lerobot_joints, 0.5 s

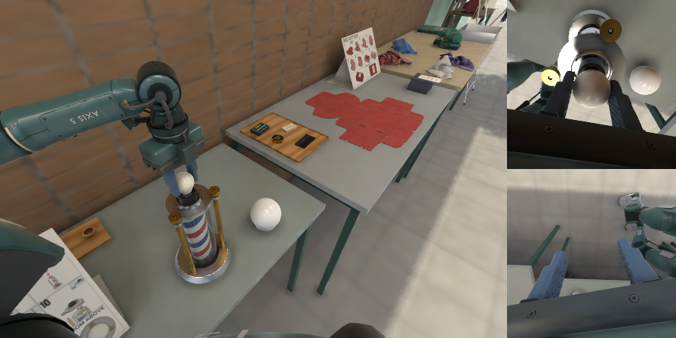R joints -2 140 5 125 -45 66 123, 330 -310 431, -1 0 -100, -100 9 1, 64. L joints 67 68 -61 118 -94 101 -54, 389 305 315, 0 0 -100, 98 -20 0, 42. Torso joints 457. Base. Head 22 41. Camera 107 32 672, 70 28 -66, 38 -93 0
{"right_j1.pos": -1.7, "right_j2.pos": 140.0, "right_j3.pos": 5.0, "right_j4.pos": 124.7, "right_j5.pos": -44.8, "right_j6.pos": 65.9, "right_j7.pos": 122.8, "right_grip.pos": 58, "left_j1.pos": 67.0, "left_j2.pos": 67.9, "left_j3.pos": -60.9, "left_j4.pos": 118.2, "left_j5.pos": -93.9, "left_j6.pos": 100.9, "left_j7.pos": -54.0, "left_grip.pos": 38, "t1.pos": 456.8, "forward.pos": 0.0, "left.pos": 0.0, "turn_left.pos": 0.0, "pan.pos": 22.1, "tilt.pos": 41.3}

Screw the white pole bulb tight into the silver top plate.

{"right_j1.pos": -1.6, "right_j2.pos": 140.0, "right_j3.pos": 5.1, "right_j4.pos": 124.7, "right_j5.pos": -44.7, "right_j6.pos": 66.0, "right_j7.pos": 122.7, "right_grip.pos": 58, "left_j1.pos": 69.1, "left_j2.pos": 68.2, "left_j3.pos": -63.4, "left_j4.pos": 118.1, "left_j5.pos": -93.1, "left_j6.pos": 100.3, "left_j7.pos": -87.1, "left_grip.pos": 37, "t1.pos": 455.9, "forward.pos": 0.0, "left.pos": 0.0, "turn_left.pos": 0.0, "pan.pos": 22.1, "tilt.pos": 41.3}
